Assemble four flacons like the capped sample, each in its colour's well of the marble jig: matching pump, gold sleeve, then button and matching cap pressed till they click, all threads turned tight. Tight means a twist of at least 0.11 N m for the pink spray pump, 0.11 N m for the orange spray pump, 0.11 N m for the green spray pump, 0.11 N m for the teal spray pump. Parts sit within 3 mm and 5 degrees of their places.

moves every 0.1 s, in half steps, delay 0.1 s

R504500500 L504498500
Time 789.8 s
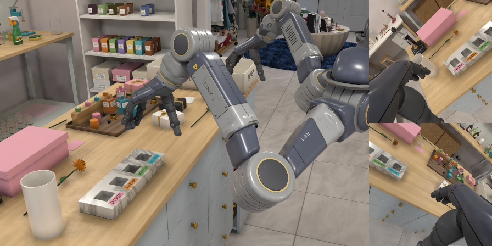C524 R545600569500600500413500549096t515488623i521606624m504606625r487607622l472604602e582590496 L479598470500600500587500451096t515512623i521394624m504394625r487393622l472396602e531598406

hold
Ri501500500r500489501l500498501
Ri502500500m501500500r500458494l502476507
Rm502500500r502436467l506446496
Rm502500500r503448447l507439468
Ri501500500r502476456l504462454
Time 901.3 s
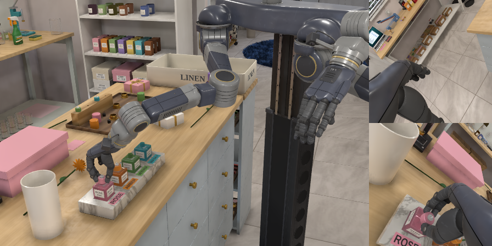C524 R433658513497600501409497541016t515530624i523562625m505562625r490543555l478542551e525602546 L569596457500600500577500564096t515512623i521394624m504394625r487393622l472396602e643599486

hold
R500498504498498500500t502515496i499492498m500494498
R500498504498496500500t501505499i500497499m500498499
R500498504498492500500t500499500i500501500m500501500
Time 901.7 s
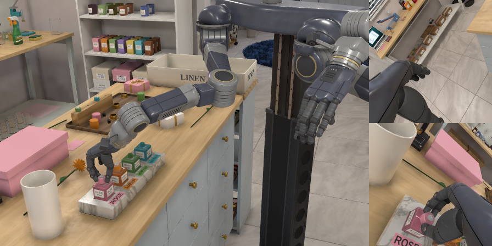C524 R433658513497600501409497542017t515530624i523562626m506562625r490543555l478542551e525602546 L569596457500600500577500564096t515512623i521394624m504394625r487393622l472396602e643599486

R500498504500486500500t500498500i500502500m500502500
R500498504500462500500t500497500i499503500m500503500
R502500502500438498500t500497500i500504500m500504500e538492501
R502500504500430500500t500497500
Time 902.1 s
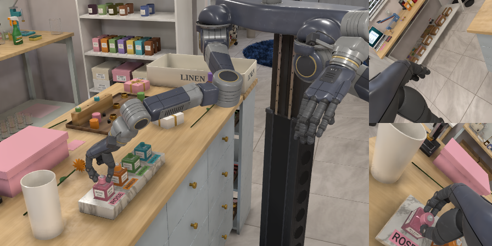C524 R433658513498600500402498521023t515526625i523564626m506565625r490543555l478542551e528602547 L569596457500600500577500564096t515512623i521394624m504394625r487393622l472396602e643599486

R500498504498432500500t500499500i500503500r500499502l500499501e520464494
R500498504500434500500m500501500r500498506l501497503
R500500504502432500500i500501500r500499504l500499504e492494498
R500500506500432502500m501501500r500497504l500499503e482536506
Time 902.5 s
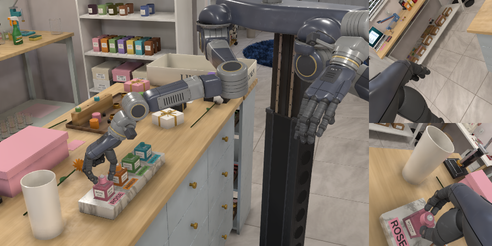C524 R434657513499600499405499470028t515525625i523568626m506567625r490541559l478540553e532595545 L569596457500600500577500564096t515512623i521394624m504394625r487393622l472396602e643599486

R498498504500430502500r500499505l501500506e472556511
R500498502500420500500e448554513
R502500502500406500500
R502500502498398500500r500500502
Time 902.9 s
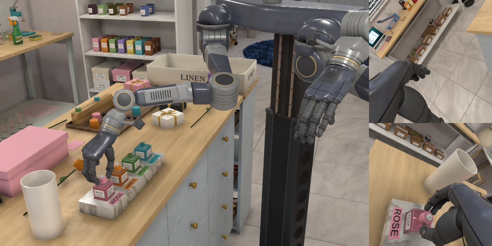C524 R433657513499600499436498423028t515525625i523568626m506568625r490540565l479539559e526605547 L569596457500600500577500564096t515512623i521394624m504394625r487393622l472396602e643599486

R500498502498394498500e394496514
R502498502500392498500r500500501
R502498502500392498500
R502500506500400498500e387480538
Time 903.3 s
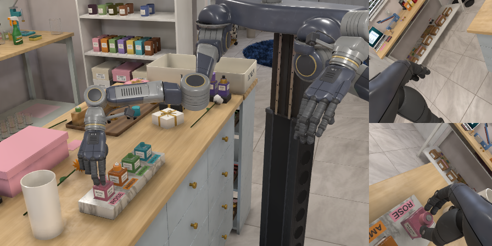C524 R433657513500600498511498401028t515525625i523568626m507568625r490540566l479540559e504606550 L569596457500600500577500564096t515512623i521394624m504394625r487393622l472396602e643599487

R502500506500410498500
R502498506500438500500
R502498508500474500500
hold
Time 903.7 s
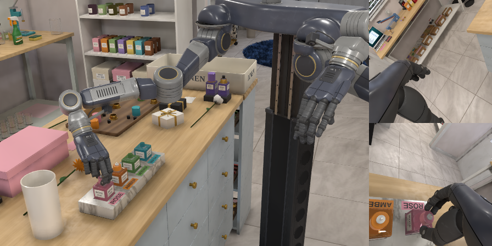C524 R433657513501600499562498422028t515525625i523568626m507568625r490540566l479540559e484602558 L569596457500600500577500564096t515512623i521394624m504394625r487393622l472396602e643599487

hold
hold
hold
hold
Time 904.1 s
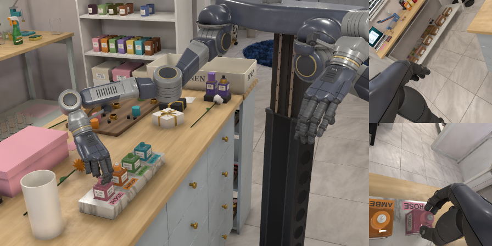C524 R433657513501600499563498422028t515525625i523568626m507568625r490540566l479540559e483602559 L569596457500600500577500564096t515512623i521394624m504394625r487393622l472396602e643599487

R500500502
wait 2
Rt500502500i500498500m500499500
Rt500506500i500494500m500495500
hold
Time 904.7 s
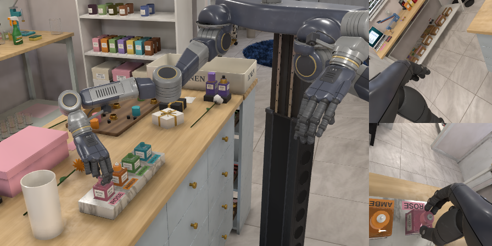C524 R433657513501600499563498422028t515525625i523568626m507568625r490540566l479540559e483602559 L569596457500600500577500564096t515512623i521394624m504394625r487393622l472396602e643599487

Rt500506500i500494500m500495500
Rt500501500i500498500m500499500
R500500504t501509497i499495498m500496498r500500499l500500499
Rt502517495i499491497m499493497r500500497l500500497
Rt502521493i498489496m499491496
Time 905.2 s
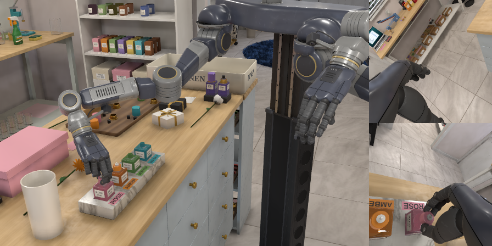C524 R433657513501600499563498422018t515530625i524564626m507564625r490540566l479540559e483601559 L569596457500600500577500564096t515512623i521394624m504394625r487393622l472396602e643599487

Rr500500497
R502500502500520500500t502520493i498488496m500491496r500500497l501500498
R502500502500548500500l501501498
R504498502500574500500r500500497l501501498e583518462
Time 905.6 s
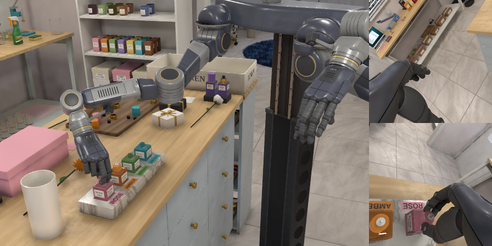C524 R433658513501600499553498415016t514531624i524563625m506563625r490540562l479540556e485602558 L569596457500600500577500564096t515512623i521394624m504394625r487393622l472396602e643599487

R504500504500596500500r500500497l500500498
R504500504500606500500e613514466
R504500504500608500500r500501497l500500498
R502500502500608500500e608506486
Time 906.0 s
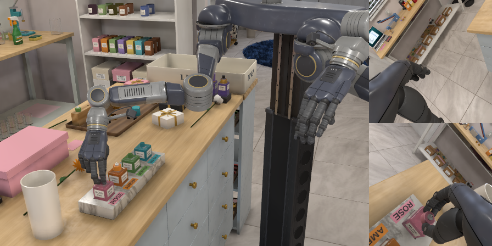C524 R434658513500600498483498401016t513531624i524562625m506563625r490540559l479540553e507606550 L569596457500600500577500564096t515512623i521394624m504394625r487393622l472396602e643599487

R502500502500606500500
R502500502502598502500t505519494r499501499l500501499e580484494
R502500502502586502500
R502500500500576500500
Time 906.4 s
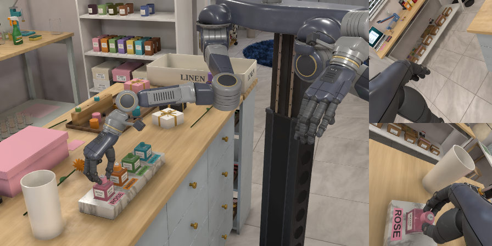C524 R434658513499600499419498441016t513531624i524562625m506563625r490541557l479541552e528606548 L569596457500600500577500564096t515512623i521394624m504394625r487393622l472396602e643599487

R502500498500572500500r500502499l500501499
R502500498502572500500
R502500498502572500500
R502500500500574500500e470504497
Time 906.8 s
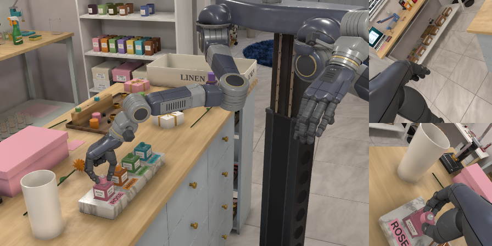C524 R434658513498600499400498493016t514531624i524562625m506563625r490543556l478542551e533606548 L569596457500600500577500564096t515512623i521394624m504394625r487393622l472396602e643599486

R500500500500578500500
R500500500500566500500
R500498502500534500500
Rt505520494
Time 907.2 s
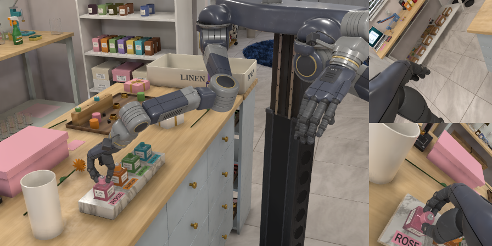C524 R434658512498600501409498542016t514531624i524562625m506563625r490543556l478542551e524606548 L569596457500600500577500564096t515512623i521394624m504394625r487393622l472396602e643599486

hold
hold
R500500502500500500500
R500500504t504516495i498491498m500493498
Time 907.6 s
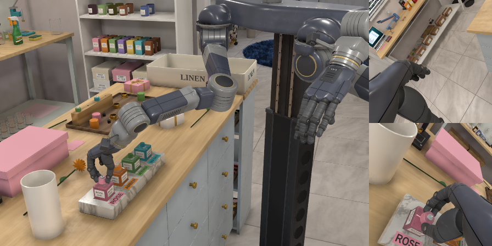C524 R434658512498600501410498543016t514531624i524563625m506563625r490543556l478542551e524606548 L569596457500600500577500564096t515512623i521394624m504394625r487393622l472396602e643599487

R500500504500498500500t502506498i499496499m500497499
R502500502500496500500t500499500i500501500m500501500
R502498502500492500500t500498500i500502500m500502500
R502498502500488500500t500497500i500503500m500503500
